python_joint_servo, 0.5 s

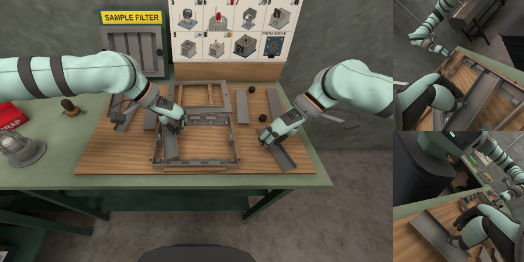R joints 70 80 -56 110 147 -83 -43, 436 -215 44, 0 0 -100, -29 96 0, 20, tips 13 23 104, 17 56 105, 3 55 105. L joints 99 63 -82 110 129 -54 -16, 465 59 66, 0 -1 -100, 0 100 -1, 0, tips 13 -34 104, 17 -44 105, 4 -42 106. Torso joints 176. Base. Head 0 40. Camera 188 -1 424, 61 0 -79, 0 -100 0
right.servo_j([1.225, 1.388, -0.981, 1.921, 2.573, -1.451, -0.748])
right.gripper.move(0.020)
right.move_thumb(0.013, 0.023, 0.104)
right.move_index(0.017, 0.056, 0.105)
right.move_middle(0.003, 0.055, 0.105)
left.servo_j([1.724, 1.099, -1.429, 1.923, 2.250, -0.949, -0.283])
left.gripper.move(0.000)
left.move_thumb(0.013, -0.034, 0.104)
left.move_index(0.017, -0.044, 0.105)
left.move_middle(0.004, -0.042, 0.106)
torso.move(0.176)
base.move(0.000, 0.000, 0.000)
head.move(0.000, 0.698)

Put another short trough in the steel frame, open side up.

right.servo_j([1.189, 1.367, -0.987, 1.916, 2.529, -1.421, -0.771])
right.gripper.move(0.003)
right.move_thumb(0.013, 0.032, 0.104)
right.move_index(0.017, 0.049, 0.105)
right.move_middle(0.003, 0.045, 0.105)
left.servo_j([1.675, 1.095, -1.383, 1.908, 2.286, -0.986, -0.430])
left.move_thumb(0.013, -0.050, 0.098)
left.move_index(0.017, -0.035, 0.101)
left.move_middle(0.004, -0.036, 0.103)
